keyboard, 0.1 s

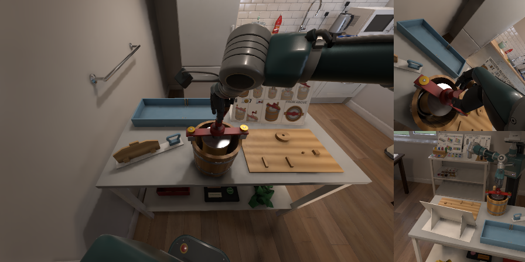R 67 271 326, 7 100 0, -7 0 100, 28, tips 15 25 124, 24 68 125, 6 68 125, -10 40 66, -22 39 59. Base. Camera 544, 0 73 68, 100 0 0

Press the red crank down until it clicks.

> d2 s2 j1 x8 thumb 0 2 0 index 0 -1 0 middle 0 -1 0
